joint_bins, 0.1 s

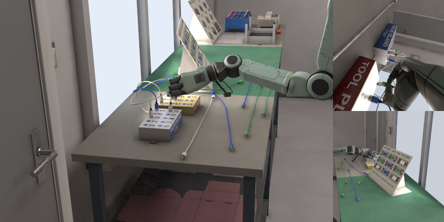R joints 19 2 98 55 -45 -128, 690 -88 83, 85 -33 -41, 39 92 8, 0, tips 21 42 128, 25 67 131, 8 54 75, -14 52 67. Torso joints 733. Base. Camera 274 1637 673, 23 -91 -35, -97 -23 -4

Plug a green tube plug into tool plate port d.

128 128 126 130 129 126 0 128 128 128 128 128 127 128 128 128 128 128 128 128 128 128 128
